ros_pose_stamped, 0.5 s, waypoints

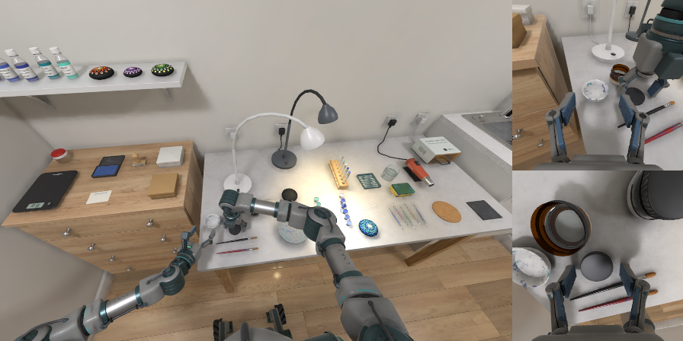R 519 0 22, 0 0 -100, -39 -92 0, 72. L 499 127 81, 84 -40 -37, -43 -91 1, 72. Camera 117 -13 848, 65 -13 -75, -20 -98 0
right_pose: {position: {x: 0.5188, y: -0.0001, z: 0.0219}, orientation: {x: 0.980, y: -0.199, z: 0.001, w: 0.002}}
right_gripper: {position: 0.0720}
left_pose: {position: {x: 0.4989, y: 0.1268, z: 0.0815}, orientation: {x: 0.809, y: -0.179, z: 0.546, w: 0.124}}
left_gripper: {position: 0.0720}

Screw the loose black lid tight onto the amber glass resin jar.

right_pose: {position: {x: 0.5186, y: 0.0000, z: 0.0176}, orientation: {x: 0.980, y: -0.199, z: 0.001, w: 0.002}}
right_gripper: {position: 0.0410}
left_pose: {position: {x: 0.4989, y: 0.1268, z: 0.0816}, orientation: {x: 0.809, y: -0.179, z: 0.546, w: 0.124}}
